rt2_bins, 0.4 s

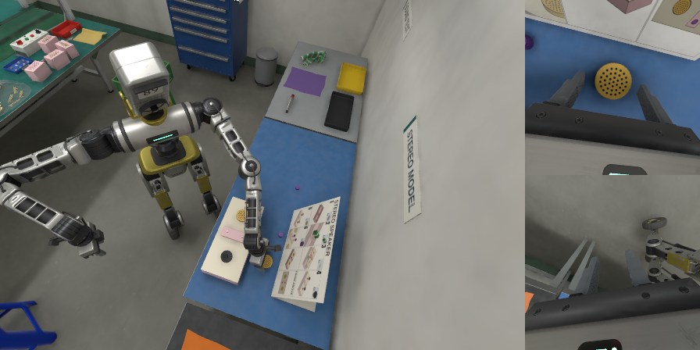R 329 -360 953, 0 0 -100, -100 1 0, 40. L 632 207 811, 24 24 -94, 70 -72 0, 84. Base. Camera 814 -7 1932, -44 31 -84, 47 88 8

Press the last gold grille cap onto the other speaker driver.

0 128 128 128 128 128 128 162 129 129 119 128 128 128 89 128 128 128
